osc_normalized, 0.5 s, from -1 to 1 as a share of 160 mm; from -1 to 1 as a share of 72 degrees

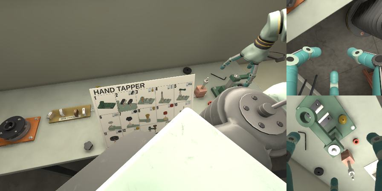R 117 -719 193, 1 -2 -100, 19 98 -1, 139, tips 0 -79 148, 66 38 148, -67 39 148. L 376 286 319, 0 0 -100, -51 -86 0, 59, tips 0 37 146, 32 -18 147, -33 -19 147. Base. Head -42 54. Camera 77 -51 656, 44 -39 -81, -67 -74 0

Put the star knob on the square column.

[0.135, 0.071, 0.001, 0.000, 0.000, 0.000, -0.72, 0.000, 0.096, -0.001, -0.065, -0.037, 0.001, 0.063, -0.039, 0.000, 0.001, -0.070, -0.069, 0.002, 0.001, 0.106, 0.29, 0.000, -0.019, 0.000, -0.022, 0.007, 0.000, 0.018, 0.014, 0.000, 0.000, 0.000, 0.000, 0.000, 0.000]
